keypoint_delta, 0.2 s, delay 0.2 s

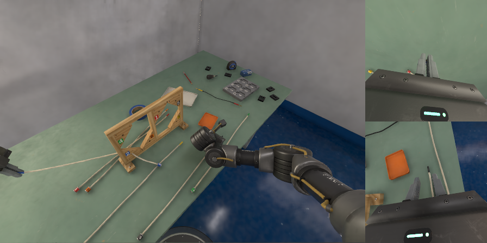R 170 651 451, 45 71 54, 77 1 -64, 32. L -660 619 249, 18 98 3, -12 -1 99, 5. Base. Head 0 50. Camera 725, 0 77 64, 100 0 0

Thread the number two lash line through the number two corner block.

R503501503506499498504498496 L438518459496500494496500504 B500500500 E499500
